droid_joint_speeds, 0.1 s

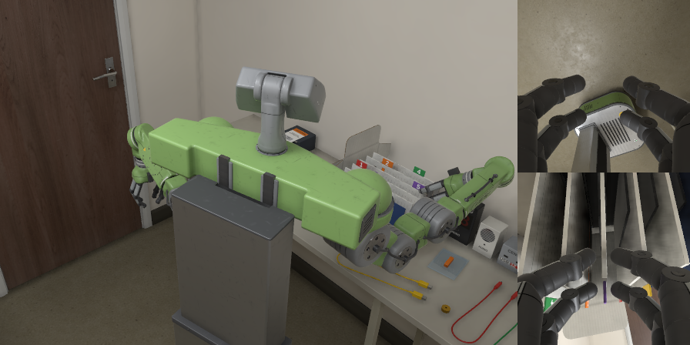R joints 18 51 27 25 102 -138 -114, 679 -204 219, 8 73 -68, -96 23 15, 12, tips 18 -14 147, 18 14 147, -18 14 147, -18 -14 147. L joints 70 -7 82 35 56 -143 140, 234 622 106, 0 0 -100, 90 -44 0, 33, tips 18 25 147, 18 -25 147, -18 -25 147, -18 25 147. Torso joints 673. Base. Camera -778 -501 1198, 70 46 -55, 56 -83 2

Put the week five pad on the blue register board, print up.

[-0.07, -0.08, -0.05, 0.09, -0.10, 0.13, -0.07, 0.90, 0.000, 0.000, 0.000, 0.000, 0.000, 0.000, 0.000, 0.000, 0.000, 0.000, 0.000, 0.000, 0.00, 0.00, 0.00, 0.00, 0.00, 0.00, 0.00, 0.73, 0.000, 0.000, 0.000, 0.000, 0.000, 0.000, 0.000, 0.000, 0.000, 0.000, 0.000, 0.000, 0.000, 0.000, 0.000, 0.00]
